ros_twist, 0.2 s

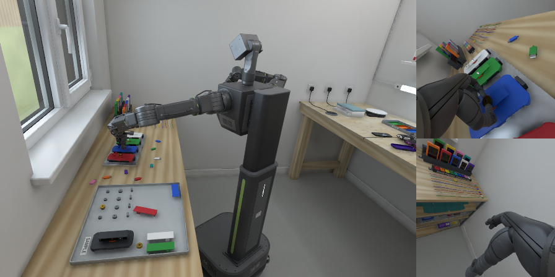R 481 -266 1083, 0 -1 -100, 100 0 0, 81, tips 13 -11 103, 20 90 104, 5 89 105, -8 34 55, -18 33 50. L 511 479 844, -1 0 -100, -84 55 1, 9, tips 16 -24 89, 15 -54 92, 6 -37 60, -8 -35 54, -18 -33 49. Base. Camera -749 980 1525, 67 -62 -42, -65 -76 8

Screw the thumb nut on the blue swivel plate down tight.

right_twist: {linear: {x: 0.000, y: 0.000, z: 0.000}, angular: {x: 0.00, y: 0.00, z: 0.00}}
right_gripper: {position: 0.080}
right_thumb: {thumb_x: 0.000, thumb_y: 0.000, thumb_z: 0.000}
right_index: {index_x: 0.000, index_y: 0.000, index_z: 0.000}
right_middle: {middle_x: 0.000, middle_y: 0.000, middle_z: 0.000}
right_ring: {ring_x: 0.000, ring_y: 0.000, ring_z: 0.000}
right_little: {little_x: 0.000, little_y: 0.000, little_z: 0.000}
left_twist: {linear: {x: 0.000, y: 0.000, z: 0.000}, angular: {x: 0.00, y: 0.00, z: 0.00}}
left_gripper: {position: 0.000}
left_thumb: {thumb_x: -0.002, thumb_y: -0.017, thumb_z: -0.003}
left_index: {index_x: 0.002, index_y: 0.013, index_z: -0.004}
left_middle: {middle_x: 0.000, middle_y: 0.000, middle_z: 0.000}
left_ring: {ring_x: 0.000, ring_y: 0.000, ring_z: 0.000}
left_little: {little_x: 0.000, little_y: 0.000, little_z: 0.000}
cmd_vel: {linear: {x: 0.000, y: 0.000}, angular: {z: 0.00}}
